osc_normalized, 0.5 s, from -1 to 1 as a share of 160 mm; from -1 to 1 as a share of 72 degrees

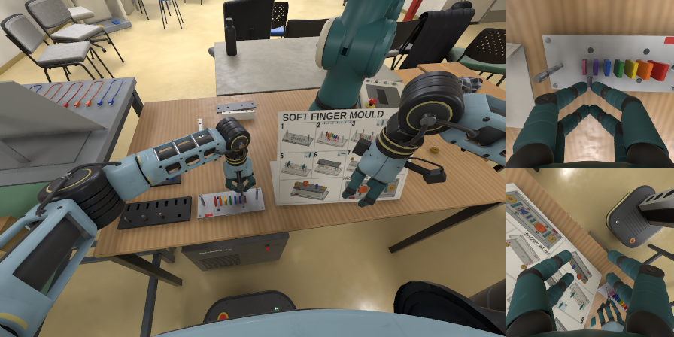R 328 -285 210, 0 0 -100, -72 69 0, 48, tips 19 -32 131, 19 32 131, -19 32 131, -19 -32 131. L 478 -18 49, 0 -4 -100, -1 100 -4, 3, tips 19 9 131, 19 -10 131, -19 -6 130, -19 6 130. Base. Camera 127 -12 591, 60 -8 -79, -13 -99 0

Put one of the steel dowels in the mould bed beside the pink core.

[0.000, 0.000, 0.000, 0.000, 0.000, 0.000, 0.14, 0.000, 0.000, 0.000, 0.000, 0.000, 0.000, 0.000, 0.000, 0.000, 0.000, 0.000, 0.000, 0.000, 0.000, -0.055, 0.000, 0.000, 0.000, 1.00, 0.000, 0.000, 0.000, 0.000, 0.000, 0.000, 0.000, 0.000, 0.000, 0.000, 0.000, 0.000, 0.000, 0.000, 0.000]
